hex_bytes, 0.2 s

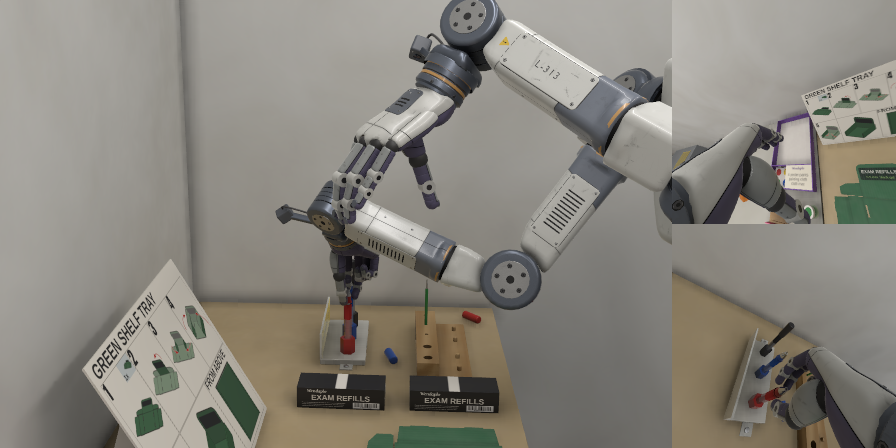R 19 589 1608, 0 100 0, 37 0 93, 20, tips 15 29 124, 24 65 125, 6 65 125, -10 40 66, -21 39 59. L 59 267 1032, 0 100 0, 92 0 40, 96, tips 15 12 123, 21 -106 124, 4 -106 125, -13 -107 122, -28 -104 102. Base. Camera 718, 0 27 96, 100 0 0

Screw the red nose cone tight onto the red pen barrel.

7FB8008058067FE26ACA6800800800800800800800800800800800800800800800800800800800800800000800800800800800800800800800800800800800800800800800800
